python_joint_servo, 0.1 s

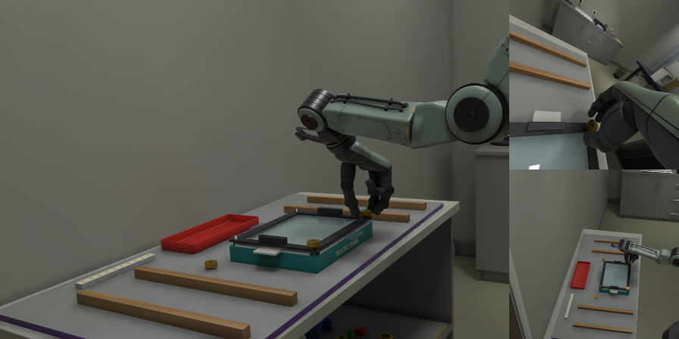R joints 31 32 67 -37 -109 102, 500 -403 80, 0 0 -100, -78 -62 0, 31, tips 19 31 149, 31 81 150, 8 81 149, -14 49 80. Torso joints 692. Base. Camera 454 878 370, 22 -96 -15, -97 -22 -6
arm.servo_j([0.541, 0.551, 1.163, -0.644, -1.896, 1.781])
arm.gripper.move(0.031)
arm.move_thumb(0.019, 0.031, 0.149)
arm.move_index(0.031, 0.081, 0.150)
arm.move_middle(0.008, 0.081, 0.149)
arm.move_ring(-0.014, 0.049, 0.080)
torso.move(0.692)
base.move(0.000, 0.000, 0.000)

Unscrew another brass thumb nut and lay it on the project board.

arm.servo_j([0.539, 0.545, 1.170, -0.646, -1.889, 1.766])
arm.gripper.move(0.022)
arm.move_thumb(0.019, 0.035, 0.149)
arm.move_index(0.031, 0.076, 0.150)
arm.move_middle(0.009, 0.074, 0.149)
